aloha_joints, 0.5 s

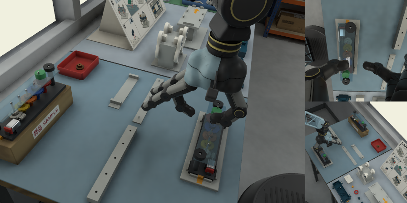R joints -5 20 13 123 -7 37 26, 566 141 88, 1 0 -100, 100 -6 1, 33, tips 0 -30 158, 30 124 157, 0 27 160, -30 123 159. Torso joints 393. Camera 594 589 502, 15 -74 -66, -96 -26 8
[-0.081, 0.356, 0.220, 2.148, -0.124, 0.640, 0.451, 0.22, 0.000, -0.030, 0.158, 0.030, 0.124, 0.157, 0.000, 0.027, 0.160, -0.030, 0.123, 0.159, 0.393]

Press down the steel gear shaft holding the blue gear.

[-0.032, 0.385, 0.226, 2.178, -0.149, 0.585, 0.431, 0.22, 0.000, -0.029, 0.158, 0.030, 0.124, 0.157, 0.000, 0.027, 0.160, -0.030, 0.125, 0.157, 0.392]
